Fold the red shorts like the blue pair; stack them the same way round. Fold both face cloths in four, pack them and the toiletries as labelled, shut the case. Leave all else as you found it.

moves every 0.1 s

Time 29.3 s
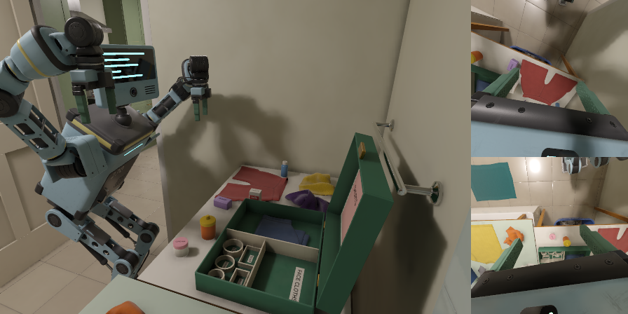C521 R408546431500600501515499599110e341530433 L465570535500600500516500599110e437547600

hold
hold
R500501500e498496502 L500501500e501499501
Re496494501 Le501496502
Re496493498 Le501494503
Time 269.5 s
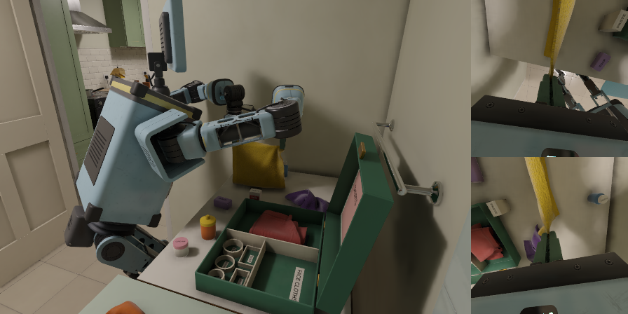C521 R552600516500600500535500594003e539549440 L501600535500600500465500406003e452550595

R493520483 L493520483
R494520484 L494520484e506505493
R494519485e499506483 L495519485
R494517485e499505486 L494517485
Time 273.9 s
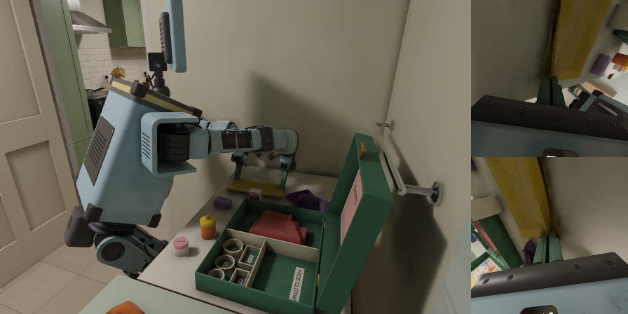C521 R555647520479579442527561574003e527581489 L503647538480579442473439426003e444594602

R502498500 L499498501
R502497503500500500509 L501496502500500500505
R502493507501500499500 L503493506501500499500
R503490510502500499500 L504490509502500499500
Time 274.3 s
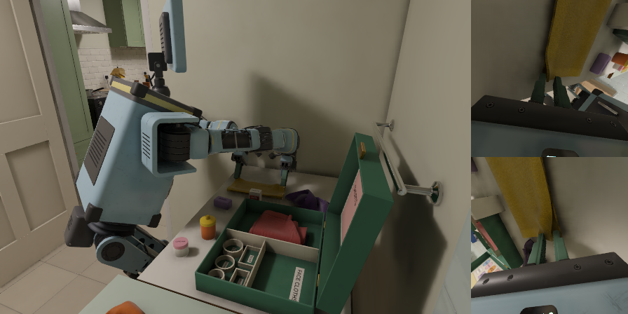C521 R556645521479579443527561574016e526581491 L503646540479579443472439426016e444593602

R505486510502500499500 L504485510
R504484509502500499505 L503483509503500499505
R502482506504503497500 L502480509508500497500
R500481501506506494500 L500477508513500496503
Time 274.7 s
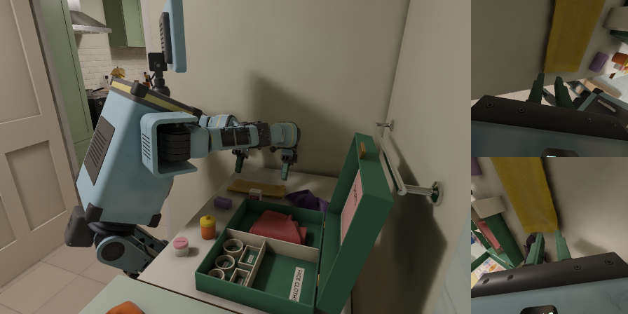C521 R557639525480582446530557576021e525577492 L505638544481583448471445422021e444587604

R499479495507508493500 L499473507515500495500
R497478494508508493505 L497470506515500494504
R497479494508508493500 L496468506515500494500
R497480494507508494500e511477468 L495467506515500495500
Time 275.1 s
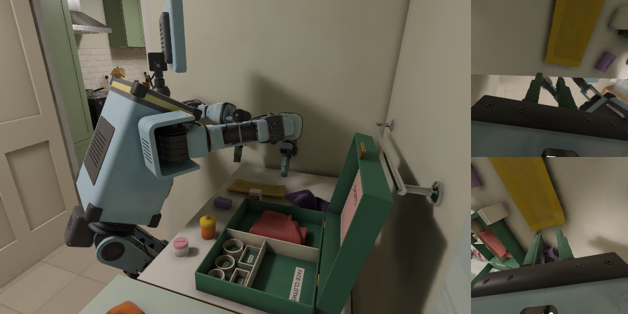C521 R557629523484590458545544578026e535566476 L503626547489594468467466412028e445574606

R497484493507508494500 L496467506513500496500
R497489493507508494503 L496467504511500496500
R497493494505511495500 L495467503511500496500e500469497
R498495496503515496500 L495466502511500496503e500468495
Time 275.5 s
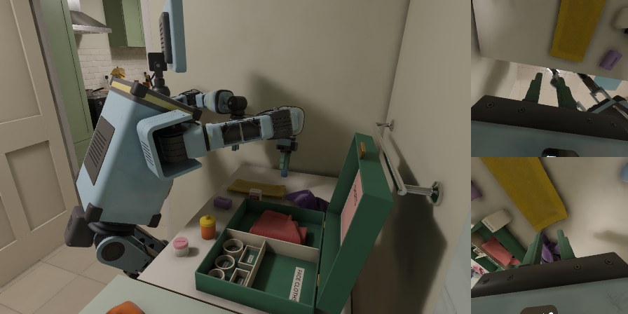C521 R556624520488594469559532574029e538559464 L502611549496599487466486407028e445560606

R498497496502517496500 L494466501510500497500e500469494
R498497495502517496500 L494468500509500497500e500474493
R497498495503517496500 L496480500506500498500e500485495
R498497496503517496503 Le500494498
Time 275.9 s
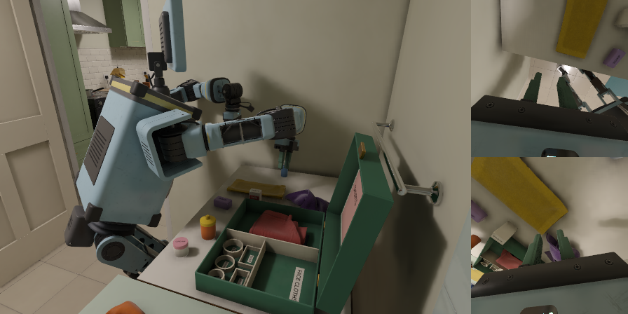C521 R555622518487596477578524558029e539557457 L499598549500600500466500406031e444549604

R497499495502517497500
R498495496503517496500 L501499500
R498499495502517496500
R498498496502517496500
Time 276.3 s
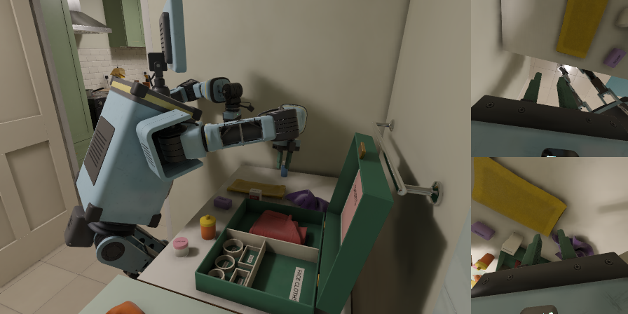C521 R554622516488598483592517536032e540556451 L499598549500600500466500406031e444549604

R498499496503517496500
R498498496503517497500
R498498496502516497500
R498499496502516496503
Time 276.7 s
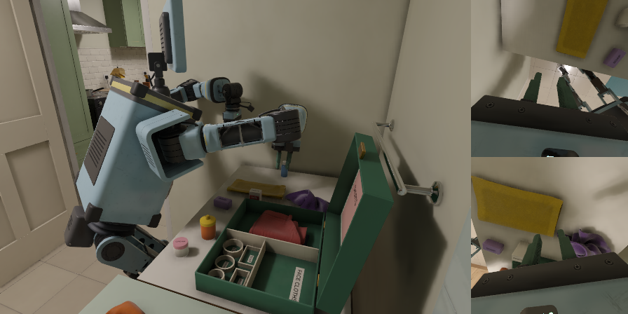C521 R553621514490599490599511512032e540555445 L499598549500600500466500406031e444549604

R498499496503517496500
R498499497503517496500
R499500496502517496500e498494489
R499500497502517496500
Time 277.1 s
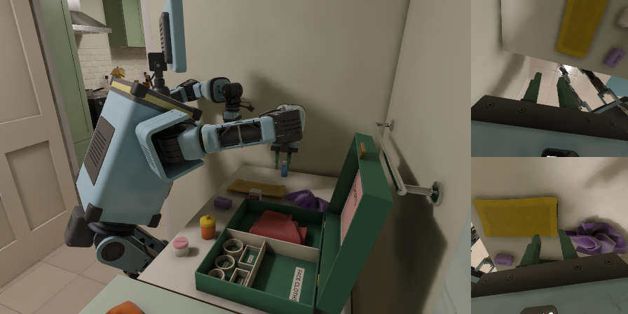C521 R552621513495600496599504486035e540554439 L499598549500600500466500406031e444549604

R499499497502517496500
R498500497502515497500
R499500498502509498500
hold
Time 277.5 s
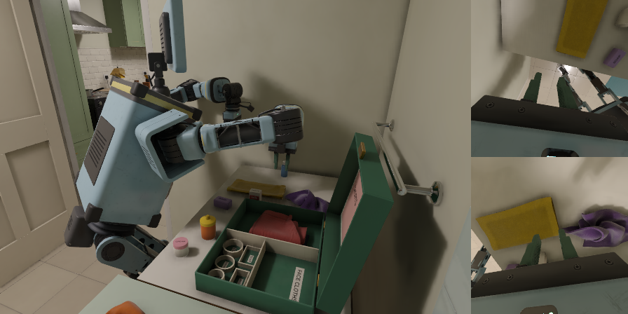C521 R552621511500600500594500466035e539553435 L499598549500600500466500406031e444549604

hold
R500500500500500500500
hold
R500503500500500500503
R501517501
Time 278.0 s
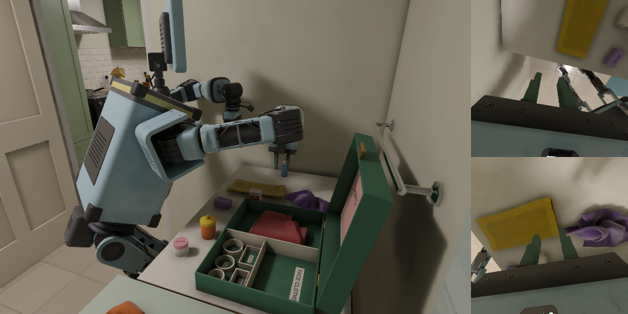C521 R552622511500600501594500466038e539553435 L499598549500600500466500406031e444549604

R503533502500499500500
R504538501500498500500
R503536501500498500500
R502531501e502512508
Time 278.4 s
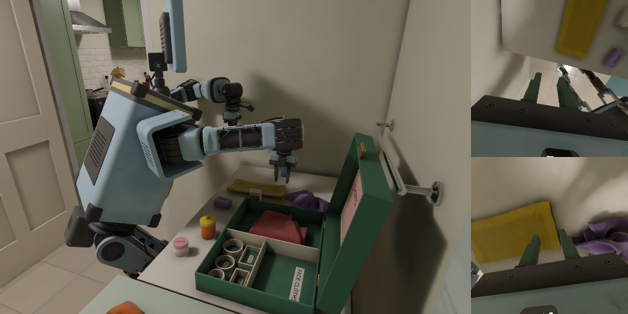C521 R553638512500600500595500468038e541560438 L499598549500600500466500406031e444549604

R501527500500499500500e501508505
R501523500e501509505
R500521500
R500516500
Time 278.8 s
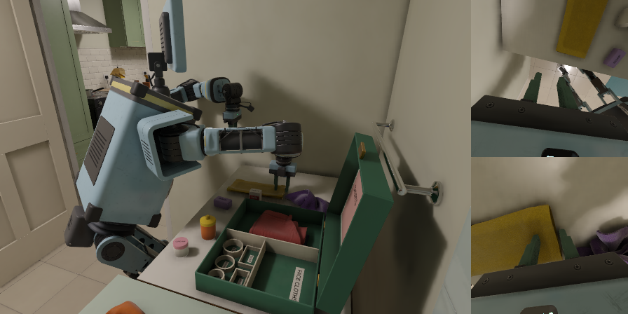C521 R553648512500600500595500469038e541564440 L499598549500600500466500406031e444549604

R500513500
R500507500
hold
hold
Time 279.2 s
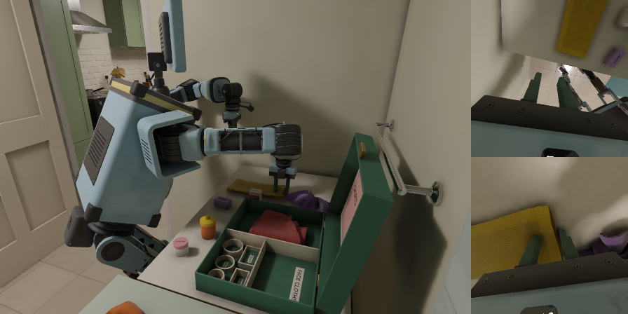C521 R553649512500600500595500469038e541566441 L499598549500600500466500406031e444549604

R500504499500500500488
hold
hold
R501504499499500499497
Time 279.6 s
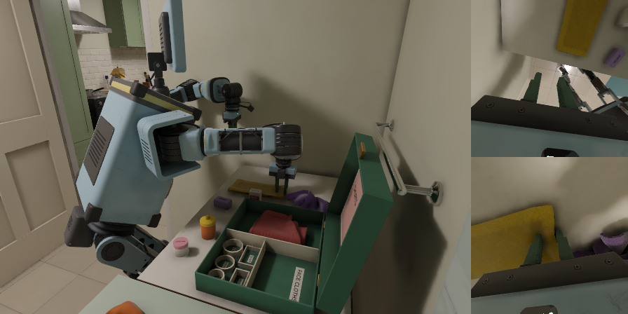C521 R553649512500600501595501469024e541566440 L499598549500600500466500406031e444549604

hold
hold
R501504499500500500490
hold
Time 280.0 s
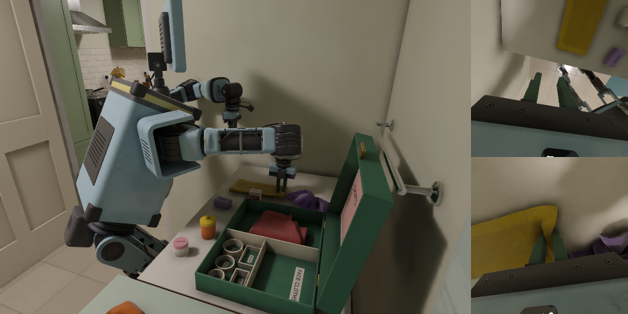C521 R553649513500600501595501469015e541566441 L499598549500600500466500406031e444549604

R501504498499500500497
hold
R500504499499500499494
R500504499499500499494
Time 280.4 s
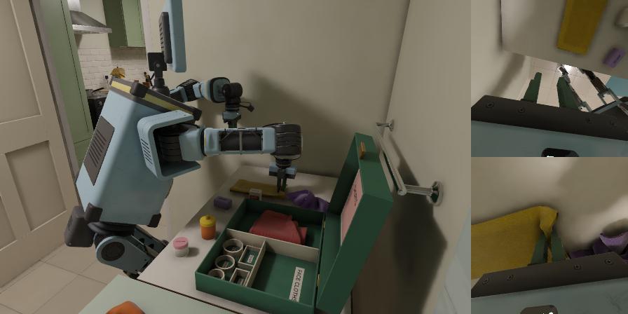C521 R553649513500600500595500469009e541566441 L499598549500600500466500406031e444549604

hold
hold
R500504499500500500500
hold
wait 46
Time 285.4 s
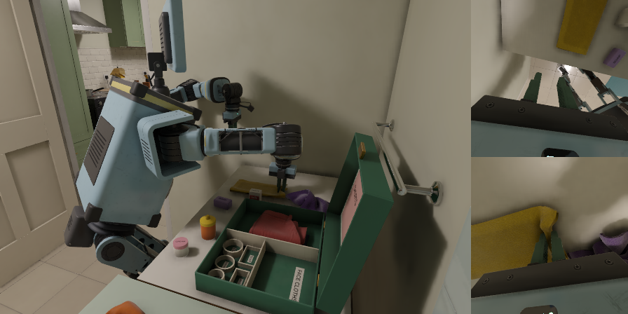C521 R553649513500600501595500469009e541566441 L499598549500600500466500406031e444549604

R499493499
R498482500
R498473501
R497469501500499500500
